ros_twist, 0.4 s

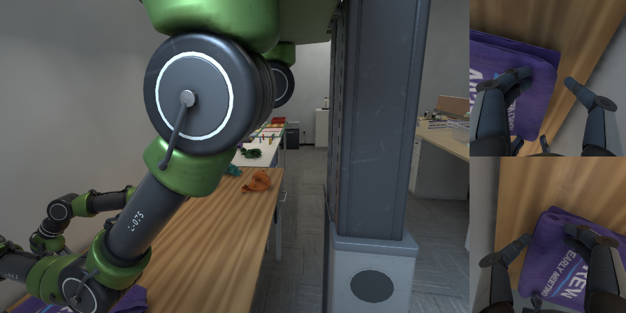R 749 -14 868, 6 0 -100, -90 -44 -5, 51, tips 0 -35 146, 12 33 147, -12 33 147. L 748 190 869, 6 0 -100, 99 15 6, 51, tips 0 35 145, 12 -34 147, -12 -33 147. Base. Camera -11 508 1411, 26 -93 -27, -97 -25 -6

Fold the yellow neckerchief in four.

right_twist: {linear: {x: 0.017, y: 0.000, z: 0.060}, angular: {x: 0.00, y: -0.11, z: 0.04}}
right_gripper: {position: 0.051}
right_thumb: {thumb_x: 0.000, thumb_y: 0.000, thumb_z: 0.000}
right_index: {index_x: 0.000, index_y: 0.000, index_z: 0.000}
right_middle: {middle_x: 0.000, middle_y: 0.000, middle_z: 0.000}
left_twist: {linear: {x: 0.018, y: 0.001, z: 0.060}, angular: {x: 0.00, y: -0.12, z: 0.01}}
left_gripper: {position: 0.050}
left_thumb: {thumb_x: 0.000, thumb_y: 0.000, thumb_z: 0.000}
left_index: {index_x: 0.000, index_y: 0.004, index_z: 0.001}
left_middle: {middle_x: 0.000, middle_y: 0.000, middle_z: 0.000}
cmd_vel: {linear: {x: 0.000, y: 0.000}, angular: {z: 0.000}}
